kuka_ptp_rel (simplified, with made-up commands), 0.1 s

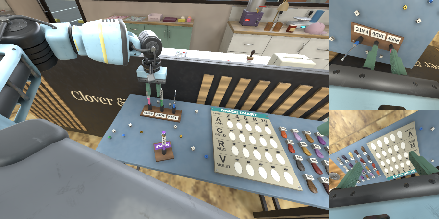R joints 130 57 -83 114 -69 108 -120, 399 -280 1180, 0 0 -100, 0 100 0, 110. L joints 126 41 -110 93 -78 81 -118, 525 240 1031, 1 0 -100, -23 97 0, 31. Torso joints 468. Base. Head 22 47. Camera 146 30 1386, 63 26 -73, 38 -92 0

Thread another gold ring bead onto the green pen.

R: PTP_REL {A1 0.11, A2 0.00, A3 0.06, A4 0.07, A5 0.08, A6 0.05, A7 0.10}
L: PTP_REL {A1 -0.17, A2 2.12, A3 -1.58, A4 4.35, A5 -1.77, A6 -1.96, A7 2.21}
